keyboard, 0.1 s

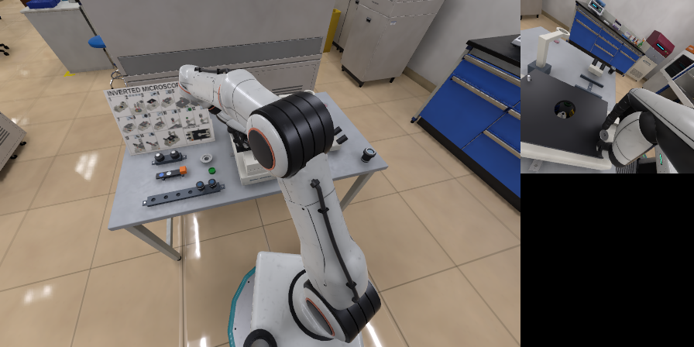R -56 545 558, 0 100 0, 100 0 -1, 15, tips 21 40 176, 24 89 178, 9 64 98, -14 59 88, -31 58 80. Base. Camera 1434, 0 80 60, 100 0 0

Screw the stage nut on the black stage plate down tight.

> x8 thumb -6 4 0 index 5 -3 0
